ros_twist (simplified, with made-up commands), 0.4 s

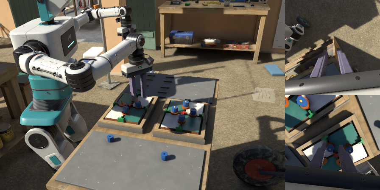R 475 -166 110, 0 0 -100, -81 -58 -1, 39. L 377 411 126, 0 0 -100, 60 80 0, 29. Camera 556 -1146 659, -6 87 -48, 100 4 -4

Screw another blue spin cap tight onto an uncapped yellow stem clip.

right_twist: {linear: {x: 0.069, y: -0.190, z: 0.049}, angular: {x: 0.00, y: 0.01, z: 1.49}}
right_gripper: {position: 0.039}
left_twist: {linear: {x: 0.000, y: 0.000, z: 0.000}, angular: {x: 0.00, y: 0.00, z: 0.00}}
left_gripper: {position: 0.029}
